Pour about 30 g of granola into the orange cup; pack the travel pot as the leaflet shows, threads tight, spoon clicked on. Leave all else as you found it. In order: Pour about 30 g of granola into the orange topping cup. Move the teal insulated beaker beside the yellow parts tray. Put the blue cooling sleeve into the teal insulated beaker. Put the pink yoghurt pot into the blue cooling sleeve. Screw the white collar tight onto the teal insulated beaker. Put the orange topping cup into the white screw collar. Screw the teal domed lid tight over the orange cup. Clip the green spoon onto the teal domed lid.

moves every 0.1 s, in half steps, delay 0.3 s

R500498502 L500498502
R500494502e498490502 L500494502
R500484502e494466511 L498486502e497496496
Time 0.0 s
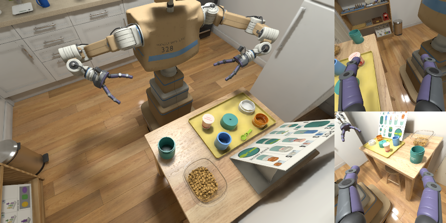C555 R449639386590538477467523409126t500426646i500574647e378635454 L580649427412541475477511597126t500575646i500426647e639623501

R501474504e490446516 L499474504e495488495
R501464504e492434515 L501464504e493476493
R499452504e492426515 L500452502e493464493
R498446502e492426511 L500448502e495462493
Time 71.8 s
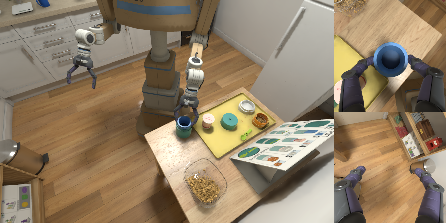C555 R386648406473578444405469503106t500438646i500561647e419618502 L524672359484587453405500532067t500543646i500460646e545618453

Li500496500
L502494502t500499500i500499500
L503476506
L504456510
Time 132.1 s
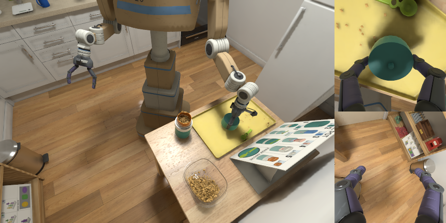C555 R386648406473578444405469503106t500438646i500561647e419618502 L590684367500600500447500415081t500550646i500452647e564612428

L441426469502520500500
L429436471500520500500
L419446474500520502500
L413452477500520502500
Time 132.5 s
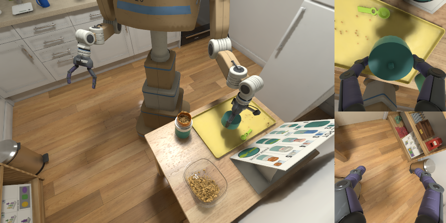C555 R386648406473578444405469503106t500438646i500561647e419618502 L583667359500600499435500424081t500550646i500452647e566610424

L410460480500520502500
L408468484500520502500
L405472488500520502500
L404476493500520500500
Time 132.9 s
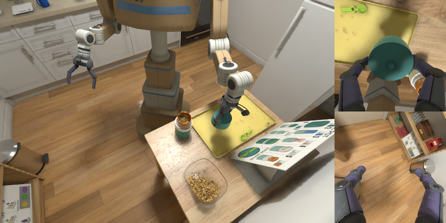C555 R386648406473578444405469503106t500438646i500561647e419618502 L565656353500600500424500435081t500550646i500453647e563608420

L402482495500520500500
L401486499500520502500
L405492511500520502500
L411498524498520502500
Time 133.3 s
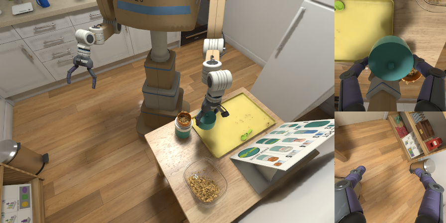C555 R386648406473578444405469503106t500438646i500561647e419618502 L545652350501600500415501447081t500550646i500453647e556606416

L441504539498516502500
L473506547500512502500
L493504533500508500500
hold
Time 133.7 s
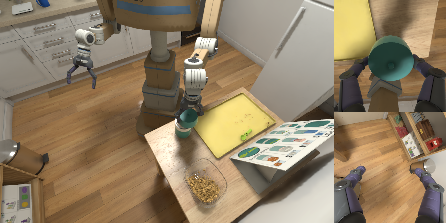C555 R386648406473578444405469503106t500438646i500561647e419618502 L525651353500600500408500461081t500550646i500453647e547604415

hold
hold
hold
hold
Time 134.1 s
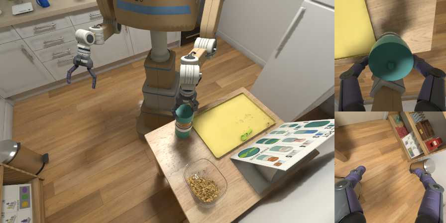C555 R386648406473578444405469503106t500438646i500561647e419618502 L523652358500600500406500465081t500550646i500453647e547607419

Le492502503
L504498501
hold
hold
hold
